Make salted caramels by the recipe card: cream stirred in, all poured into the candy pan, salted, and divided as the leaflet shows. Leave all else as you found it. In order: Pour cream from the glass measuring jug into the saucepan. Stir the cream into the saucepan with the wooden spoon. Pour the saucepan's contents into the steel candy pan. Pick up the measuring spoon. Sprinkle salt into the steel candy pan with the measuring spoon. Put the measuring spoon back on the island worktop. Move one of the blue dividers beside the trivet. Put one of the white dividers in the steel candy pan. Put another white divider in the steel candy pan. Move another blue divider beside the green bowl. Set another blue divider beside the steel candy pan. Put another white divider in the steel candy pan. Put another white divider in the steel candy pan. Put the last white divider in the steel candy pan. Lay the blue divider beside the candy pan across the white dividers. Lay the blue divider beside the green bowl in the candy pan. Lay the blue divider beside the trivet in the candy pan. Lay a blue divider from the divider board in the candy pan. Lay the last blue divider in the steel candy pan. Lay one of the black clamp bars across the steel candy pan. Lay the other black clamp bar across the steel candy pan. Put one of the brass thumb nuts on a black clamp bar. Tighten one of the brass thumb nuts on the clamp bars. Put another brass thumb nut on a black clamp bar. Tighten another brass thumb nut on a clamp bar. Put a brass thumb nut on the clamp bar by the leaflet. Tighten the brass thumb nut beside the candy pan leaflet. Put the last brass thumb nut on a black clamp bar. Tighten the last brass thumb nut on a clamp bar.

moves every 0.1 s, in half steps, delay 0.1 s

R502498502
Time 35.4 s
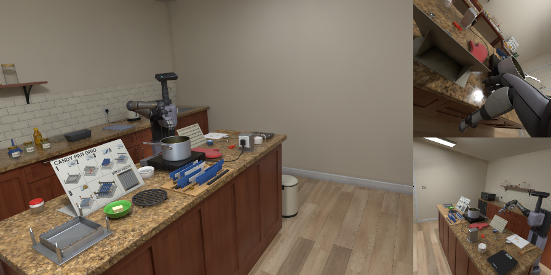C515 R415622818500600500555500416081t513490603i518589604m503590605r489590602e332578864

R502494502
R502480502e500482500
R502462502e500464500
R502444502e500450500
R502438502e500446502
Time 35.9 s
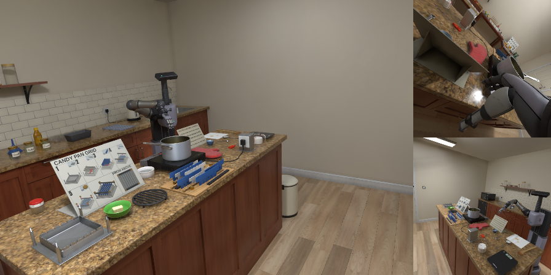C515 R416619818500600500555500416081t513490603i518589604m503590605r489590602e332575864

R502442502e500448502
R500448502e500452500
R500452502e498452500
R502458502e498454498
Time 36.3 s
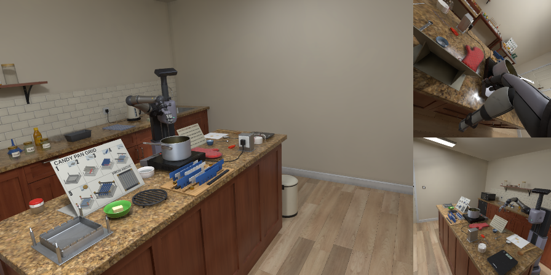C515 R416609818500600500555500416081t513490603i518589604m503590605r489590602e332565864

R502474502e498466498
hold
hold
hold
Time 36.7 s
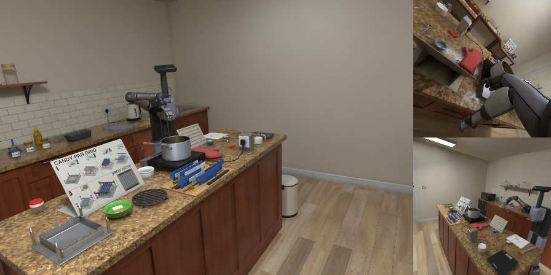C515 R416604818500600500555500416081t513490603i518589604m503590605r489590602e332559864

hold
hold
R485506472497520488500
R466518442496538477500
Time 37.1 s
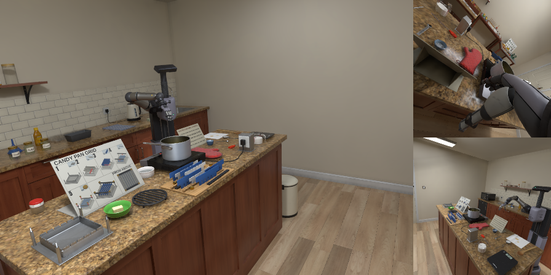C515 R415604818500600500555500416081t513490603i518589604m503590605r489590602e332559864

R452526422495552469500
R450526418493556467500
R452526420494556465500
R454526421494556465500
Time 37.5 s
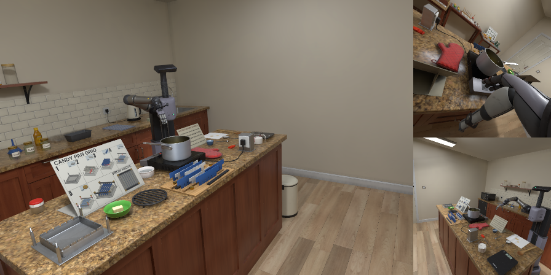C515 R408608803518598494525490404081t513490603i518589604m503590605r489590602e327564864

R452528420493556467500e489536493
R452528420493556467500
R452528420493556467500
R454528421493556467500
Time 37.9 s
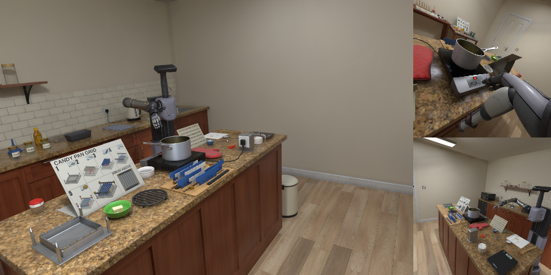C515 R400613788534592482488485402081t513490603i518589604m503590605r489590602e325570863

R454528421493556467500
R456528421493556467500
R454528423494556465500
R456526423491556467500
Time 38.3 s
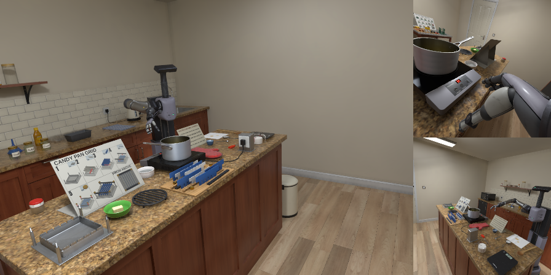C515 R391618773543583465452488413081t513490603i518589604m503590605r489590602e328572860

R456526423491556467500
R459526427493552469500
R473518451496536477500
R488508477
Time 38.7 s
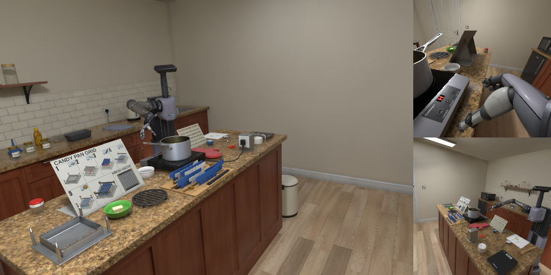C515 R383623758545572447425498434081t513490603i518589604m503590605r489590602e335574855

R496498496
R500494502498502500500
hold
hold
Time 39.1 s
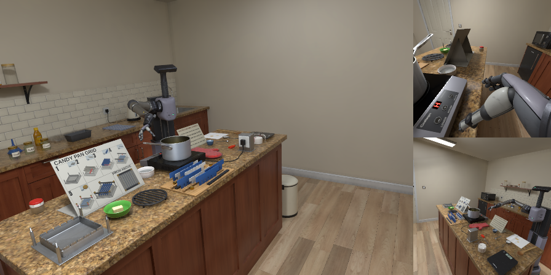C515 R382624756544571445422500438081t513490603i518589604m503590605r489590602e338574854

hold
Rt500497499i500504498m500501499
Rt500490495i500511494m500507496r500504498
Rt499485491i500517490m500514492r500508495
Rt500484489i500518488m500514491r500516490
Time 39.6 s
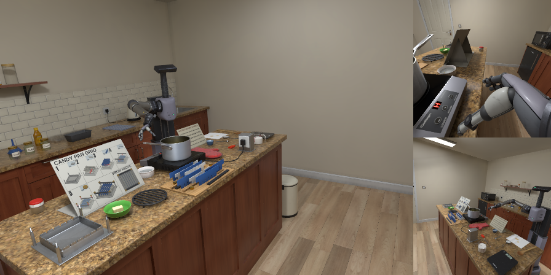C515 R382624756544571444422500438081t513483600i518594602m503594603r489592601e338574854

Rt500489490i500513490m500513490r500516488
Ri500508493m500509493
Ri500506494r500506495
Ri500505495
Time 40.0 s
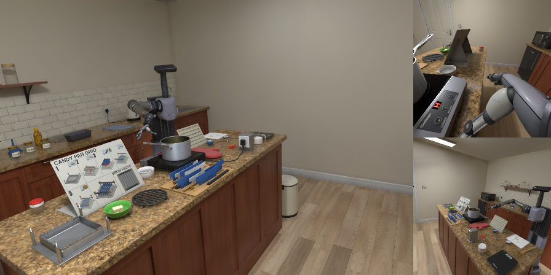C515 R383624756544571444422500438081t512470590i517607594m503609592r489609589e338574854

Ri500504494
Ri501504495 B500501500
B498505498
Ri500499500 B495513494
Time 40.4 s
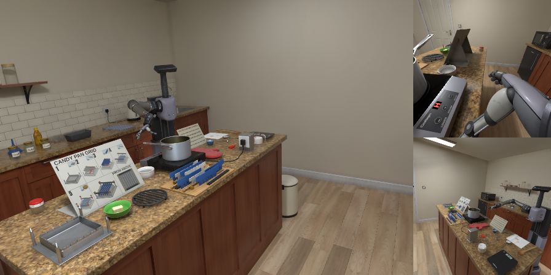C515 R383624757544571444422500438081t512469589i518612589m503611591r489611588e338574854

R503496506i500498501 B492522489
B489531485
B486539481
B483546478
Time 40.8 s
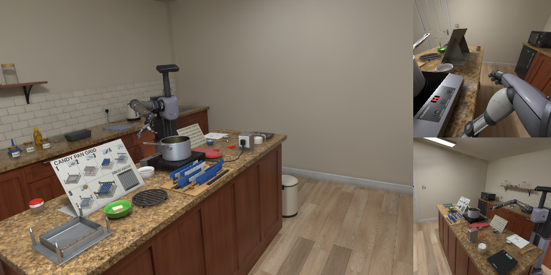C515 R382624766542571443419500441081t512469589i518610590m503611591r489611588e340574863

B482551475
B480556473
B479561471
B478564469
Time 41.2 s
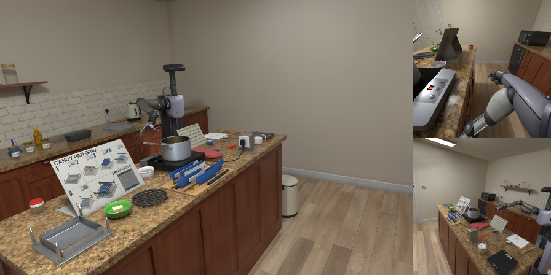C515 R383624786537571440415500447081t512469589i518610590m503611591r489611588e348574885

B478565469
B477565469
B478564469
B479562470
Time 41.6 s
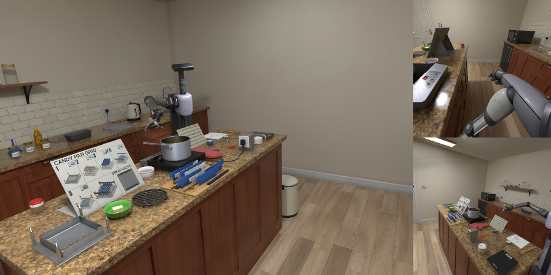C515 R386624812531570436410500456081t512469589i518610590m503611591r489611588e361574912

B479559472
B481554474
B483548477
B485541480
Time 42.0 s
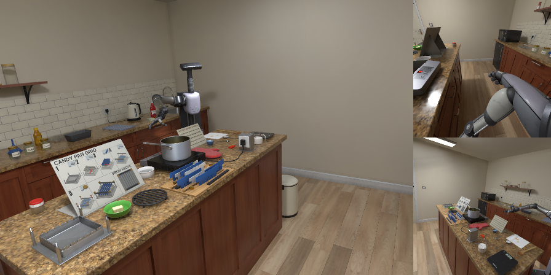C515 R391623833526570434407500463081t512469589i518610590m503611591r489611588e374574936

B488534483
B491526487
B494517492
B497508496
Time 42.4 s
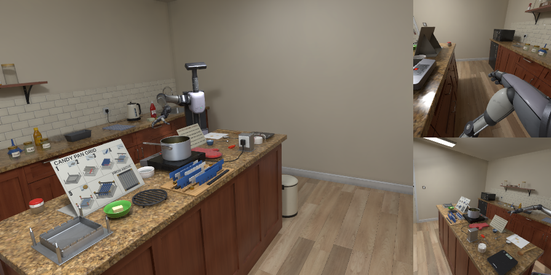C515 R394624845523570433405500468081t512469589i518610590m503611591r489611588e383575950

B499503498
B498505498
B496510495
B495516492
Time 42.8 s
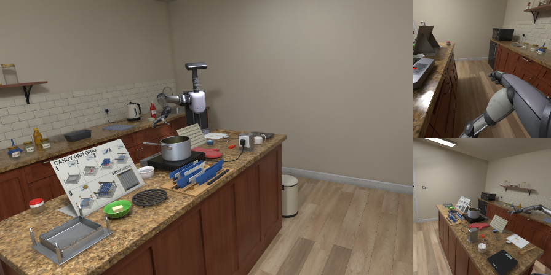C515 R393625846523571433405500468081t512469589i518610590m503611591r489611588e385575953

B494521490
B492526488
B490530485
B489534483
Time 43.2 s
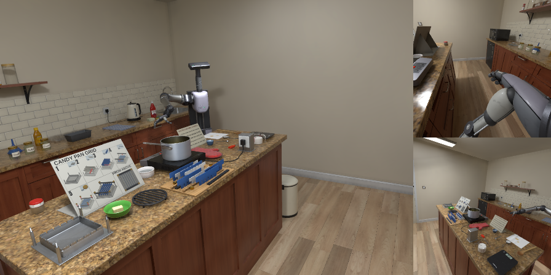C515 R397624854520571432404500471081t512469589i518610590m503611591r489611588e391574960

B488539481
B487543479
B485547476
B484551474
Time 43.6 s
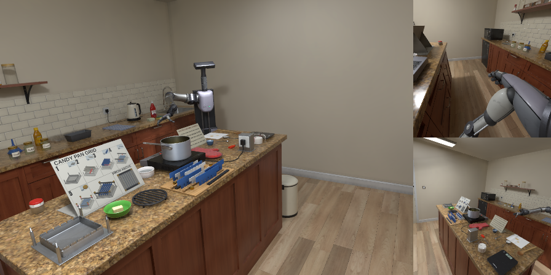C515 R403624868516571431403500477081t512469589i518610590m503611591r489611588e402574973

B484555473
B483558472
B482560470
B481563469
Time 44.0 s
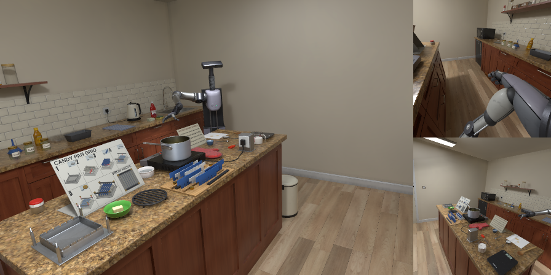C515 R411624886510571430401500486081t512469589i518610590m503611591r489611588e419574991

B480565468
B480567467
B480569466
B479570465
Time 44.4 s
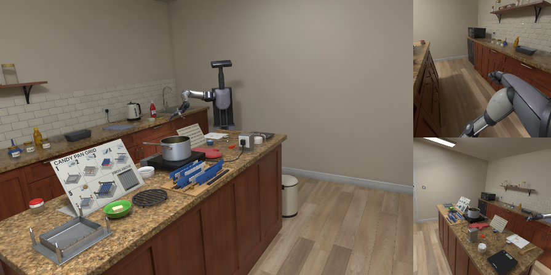C515 R424624907503570429400500495081t512469589i518610590m503611591r489611588e441574999

B479571465
B479572465
B479572465
B479571465
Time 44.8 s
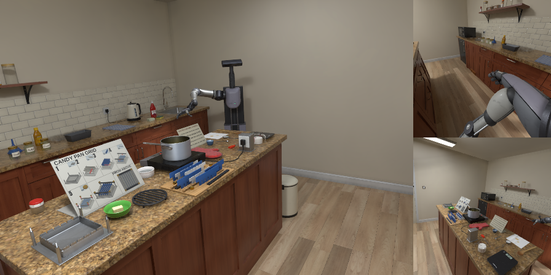C515 R439624928496570429400500506081t512469589i518610590m503611591r489611588e468574999

B479571465
B479570465
B480568466
B481567467
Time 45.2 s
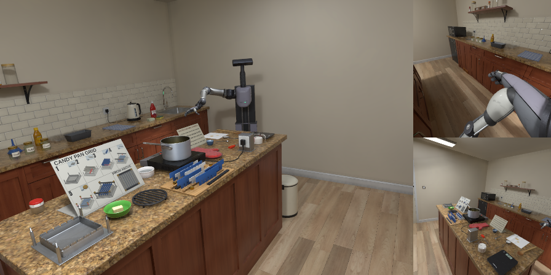C515 R457624947488570430401500517081t512469589i518610590m503611591r489611588e496574999

B481565468
B481563469
B482560470
B483557472
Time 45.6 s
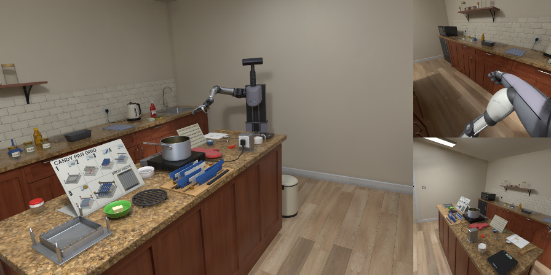C515 R475624963481570432403500526081t512469589i518610590m503611591r489611588e523574999

B484553474
B485550475
B486546477
B487542479
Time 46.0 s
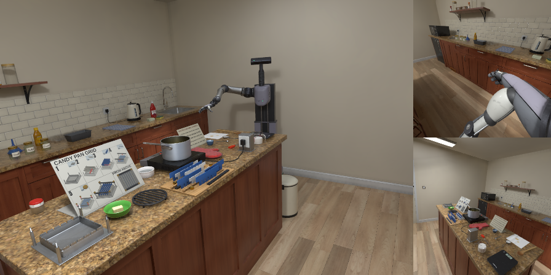C515 R490624974476570433406500534081t512469589i518610590m503611591r489611588e547574999

B488538481
B489534483
B490529486
B492524488
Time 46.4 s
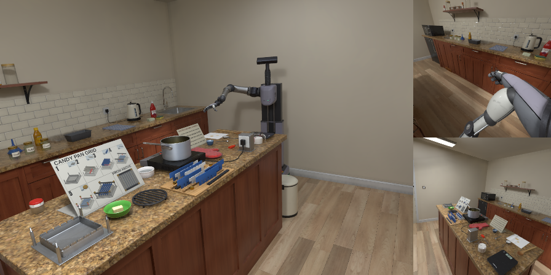C515 R502624981472570435408500539081t512469589i518610590m503611591r489611588e564575999

B494520490
B496515493
B497510495
hold
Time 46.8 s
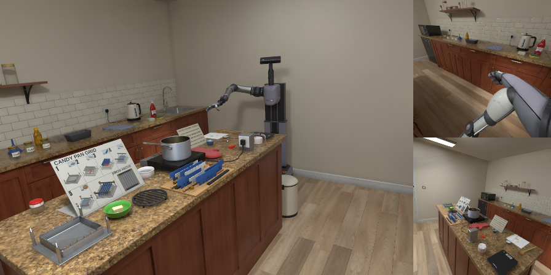C515 R508624984471570435409500541081t512469589i518610590m503611591r489611588e573575999

B499503498
B499508496
B498517492
B497525488
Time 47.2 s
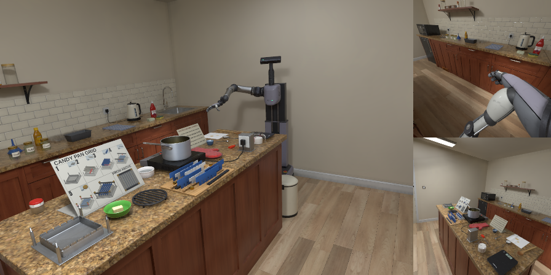C515 R508625986470571436409500542081t512469589i518610590m503611591r489611588e576574999

B496533484
B495540481
B495547478
B494552475
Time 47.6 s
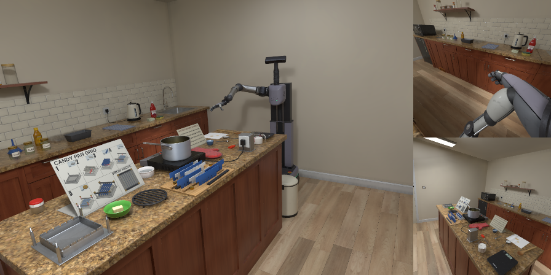C515 R520624988467571437412500547081t512469589i518610590m503611591r489611588e588574999

B494557472
B493562470
B493566469
B493568468
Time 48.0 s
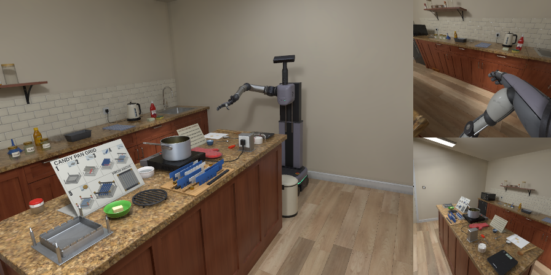C515 R537624992461571440416500554081t512469589i518610590m503611591r489611588e611574999

B493570466
B493570466
B493570466
B493569466
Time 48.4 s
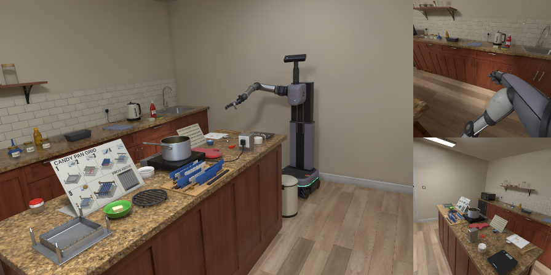C515 R558624995456570445422500562081t512469589i518610590m503611591r489611588e639574999

B493567467
B493564469
B494560471
B494556474
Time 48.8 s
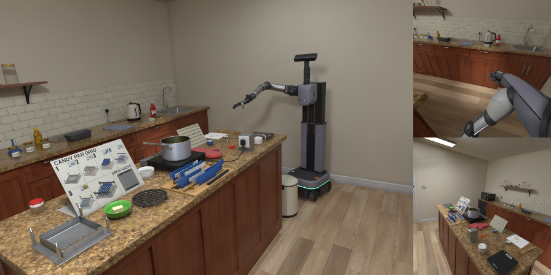C515 R578624996450570449428500570081t512469589i518610590m503611591r489611588e665574999

B494550476
B495544479
B496537482
B497529486
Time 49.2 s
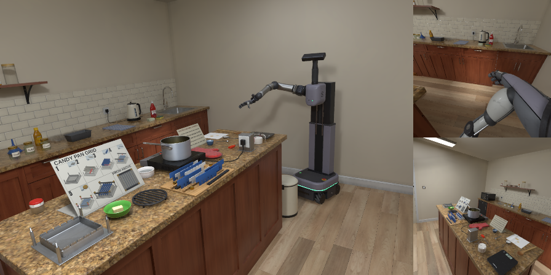C515 R592624995447570453433500575081t512469589i518610590m503611591r489611588e685575999

B497521490
B498514493
B499507496
B501505497
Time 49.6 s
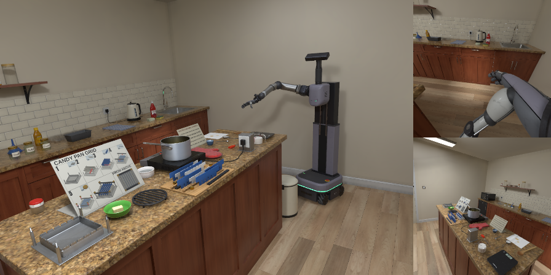C515 R598624994446570454436500577081t512469589i518610590m503611591r489611588e693575999

B503511495
B506522490
B509532485
B511540481
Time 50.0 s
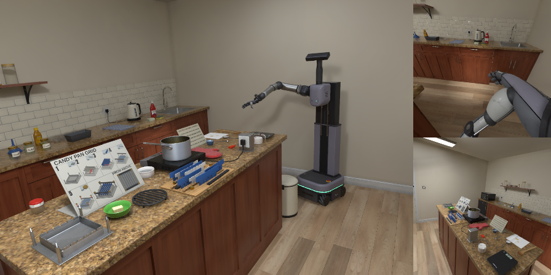C515 R600624993445570455437500578081t512469589i518610590m503611591r489611588e696574999

B513547477
B516553474
B517558471
B518562469
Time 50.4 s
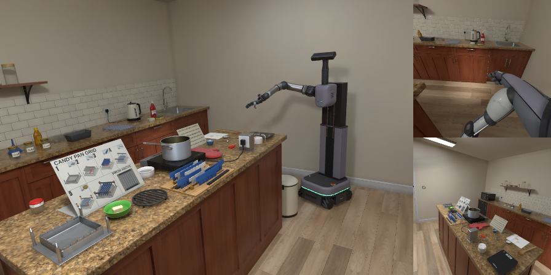C515 R607624986442570460443500582081t512469589i518610590m503611591r489611588e706574999

B519565468
B520566468
B519566468
B519564469
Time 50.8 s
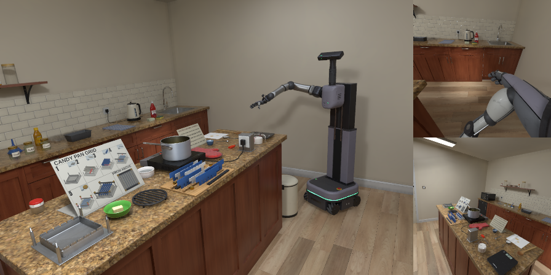C515 R617624975438570466451500587081t512469589i518610590m503611591r489611588e718574999

B518561470
B516556472
B514550475
B512543479
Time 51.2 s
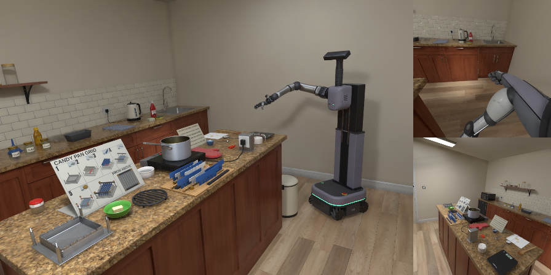C515 R624624965435571471459500591081t512469589i518610590m503611591r489611588e728574987

B510535483
B508527487
B505517491
B502508496
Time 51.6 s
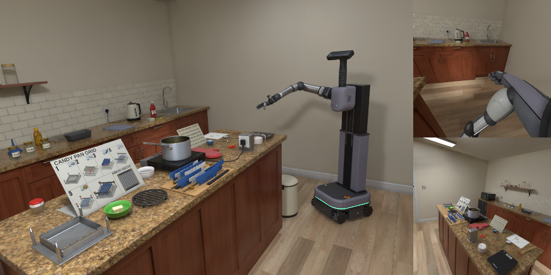C515 R627624959434571475464500593081t512469589i518610590m503611591r489611588e733575975

B502504498
B504505497
B507510494
B511516491
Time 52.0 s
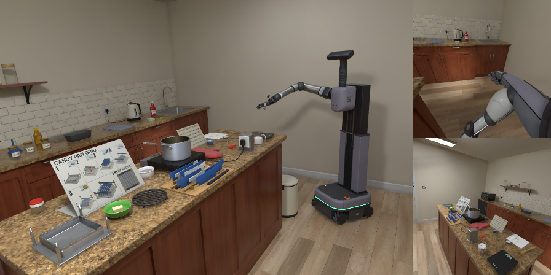C515 R628624960434570475465500594081t512469589i518610590m503611591r489611588e734575973

B515522488
B519527485
B522531482
B524534480
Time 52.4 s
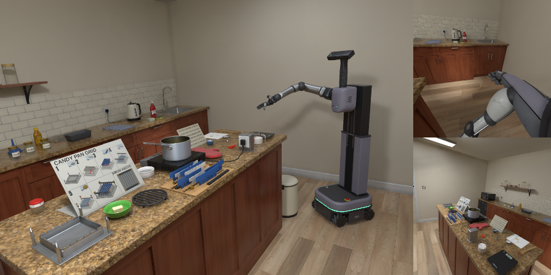C515 R626624955433570478468500595081t512469589i518610590m503611591r489611588e733574965

B527538478
B530542476
B533546474
B535549472
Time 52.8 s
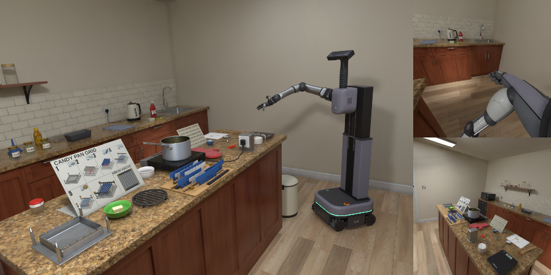C515 R624624948431570482475500597081t512469589i518610590m503611591r489611588e731574951

B538551470
B539553469
B541556468
B542558467
